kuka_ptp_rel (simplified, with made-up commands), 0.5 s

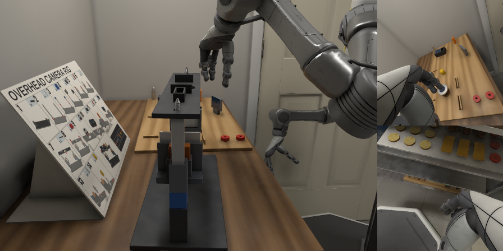R joints 2 14 -33 97 -155 86 -162, 300 -20 556, -62 1 -78, 73 36 -58, 104, tips 9 -10 133, 25 112 135, 7 113 135, -11 113 131. L joints -17 67 49 133 98 -91 -4, 380 495 1029, -1 0 -100, -84 54 1, 82, tips 11 -2 134, 26 -100 135, 7 -100 135, -11 -44 71. Torso joints 672. Base. Camera 7 1220 1177, 51 -79 -33, -84 -54 0

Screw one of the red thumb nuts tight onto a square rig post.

L: PTP_REL {A1 3.19, A2 -3.79, A3 -16.56, A4 3.40, A5 -2.52, A6 5.17, A7 -13.97}
L: GRIP(82.2)
